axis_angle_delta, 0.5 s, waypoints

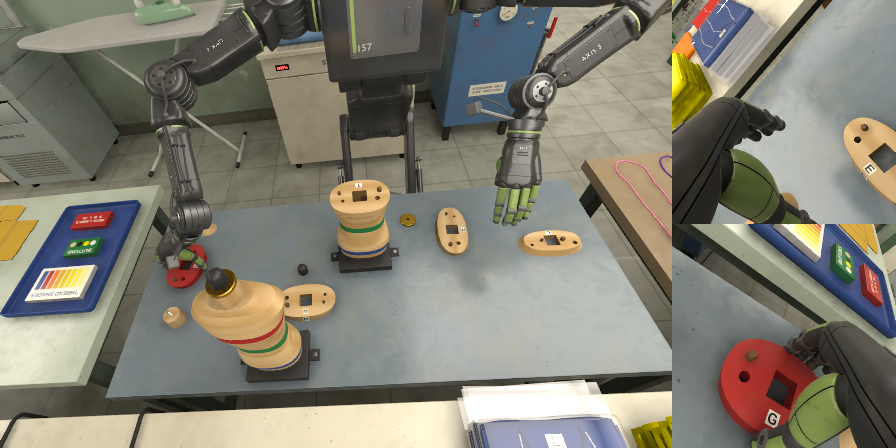R 450 -557 20, -2 -2 -100, -12 -99 2, 84, tips 16 0 125, 21 99 126, 3 99 125, -13 97 121, -28 95 107. L 420 219 145, 0 1 -100, -97 26 0, 96, tips 15 10 124, 21 -101 126, 3 -104 125, -13 -105 122, -28 -103 103. Base. Camera 917 -83 738, -62 -8 -78, 1 99 -11

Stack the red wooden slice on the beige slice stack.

right position: 0.1 0.0 11.1; rotation: 0.00 -0.02 1.00 5.8; gripper: 6.9; thumb: 0.0 3.8 -0.3; index: -0.1 -2.1 0.2; middle: 0.1 -1.2 0.0; ring: 0.1 -0.6 0.1; little: 0.0 0.0 0.0
left position: 0.0 0.0 0.0; rotation: -0.98 -0.18 0.08 0.1; gripper: 9.6; thumb: 0.0 0.0 0.0; index: 0.0 -0.2 -0.1; middle: 0.0 0.0 0.0; ring: 0.0 0.0 0.0; little: 0.0 0.0 0.0
base: 0.0 0.0 0.0
